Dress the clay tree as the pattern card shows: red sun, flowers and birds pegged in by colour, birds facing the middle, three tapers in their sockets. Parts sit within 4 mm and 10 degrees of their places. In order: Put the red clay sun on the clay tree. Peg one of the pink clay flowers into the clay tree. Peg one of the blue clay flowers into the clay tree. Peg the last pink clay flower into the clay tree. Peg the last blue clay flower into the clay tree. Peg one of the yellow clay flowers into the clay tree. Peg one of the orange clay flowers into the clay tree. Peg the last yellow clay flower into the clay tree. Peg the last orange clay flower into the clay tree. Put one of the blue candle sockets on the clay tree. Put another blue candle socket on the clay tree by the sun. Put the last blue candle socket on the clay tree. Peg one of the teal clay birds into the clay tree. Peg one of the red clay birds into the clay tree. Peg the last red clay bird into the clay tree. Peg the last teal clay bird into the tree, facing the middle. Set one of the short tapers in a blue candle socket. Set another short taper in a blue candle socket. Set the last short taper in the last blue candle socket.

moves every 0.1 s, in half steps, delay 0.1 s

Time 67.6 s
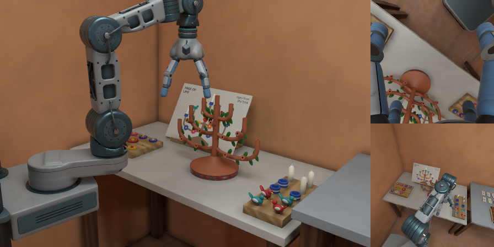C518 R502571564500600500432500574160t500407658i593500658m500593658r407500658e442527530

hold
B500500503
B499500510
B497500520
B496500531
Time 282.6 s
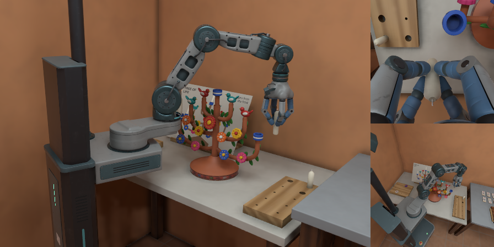C518 R590613624501600500492500600015t500483657i517500657m500517658r483500657e520538623

R448412527
R446414527
R442416526
R438416526e449486517
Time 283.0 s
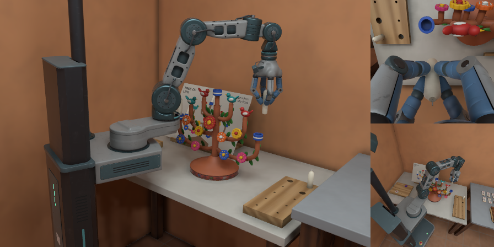C518 R577592631501600500492500600015t500483657i517500657m500517658r483500657e505531626

R436418525e449488519
R434422527e450488511
R428428526e447490507
R424434526
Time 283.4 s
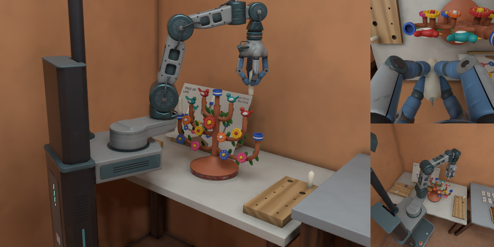C518 R563575636501600500492500600015t500483657i517500657m500517658r483500657e493528629

R415444529
R411456530
R413478532
R419500533
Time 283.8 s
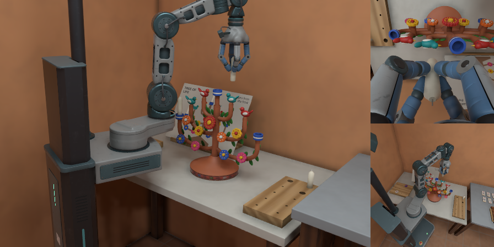C518 R544566643501600500492500600015t500483657i517500657m500517658r483500657e478527630

R440516526
R464522515
R485516506
hold
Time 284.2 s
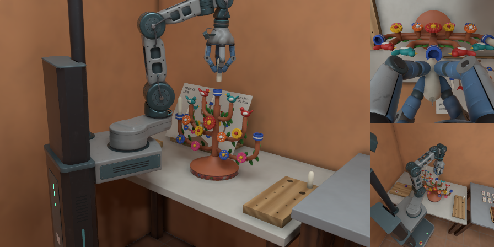C518 R535570647500600500492500600015t500483657i517500657m500517658r483500657e469528631

R500500500
hold
R500502500
R500516500
R500528500
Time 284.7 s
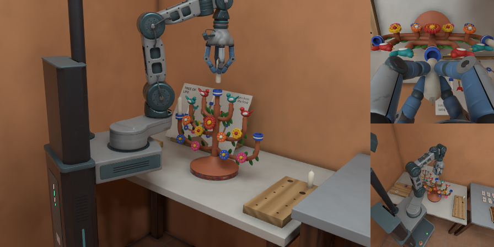C518 R535571647500600500492500600015t500483657i517500657m500517658r483500657e468528631

R498528500
R498522500
R500520498
R500518498
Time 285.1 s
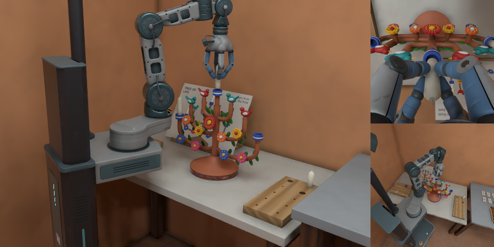C518 R535577647500600500491500600015t500483657i517500657m500517658r483500657e467528631

R500518500
R500520500
R500518500
R500514500
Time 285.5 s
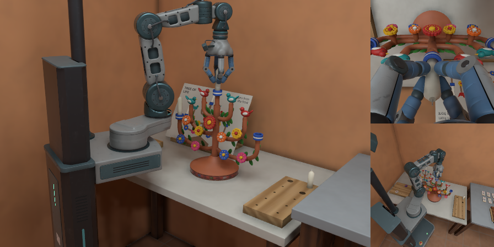C518 R535580647500600500491500600015t500483657i517500657m500517658r483500657e466528631

R500508500
R500506500
hold
hold
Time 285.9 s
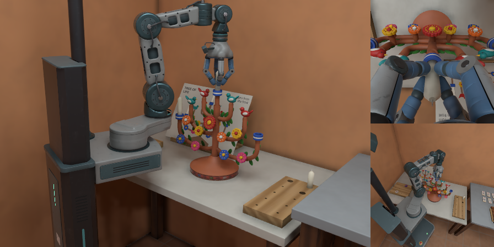C518 R535582647500600500492500600016t500482657i518500658m500518658r482500657e466528631

hold
Rt500506497i491500495m500490495r509500495
Rt500500501i500500501m500501500r499500500
Rt500498500i502500500m500502500r498500500
Rt500496500i504500500m500504500r496500500
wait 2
Rt500499500m500502500r498500500
Rt500499500i501500500
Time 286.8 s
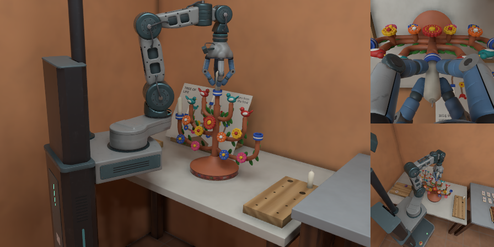C518 R535582647500600500492500600024t500479657i522500658m500522658r479500657e466528631

R500488500t500497500i503500500m500503500r496500500
R500470500t500497500r497500500
R500450500t500496500i504500500m500504500r496500500
R500438500502502500500
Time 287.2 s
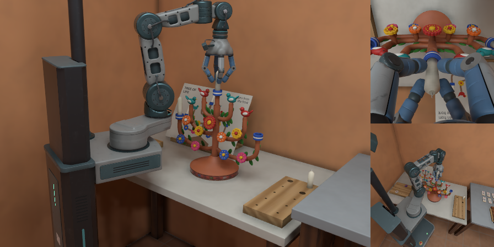C518 R535576647500600500491500600030t500475657i525500658m500524658r475500657e467528630

R504440499
R506450497
R522462489
R546472476
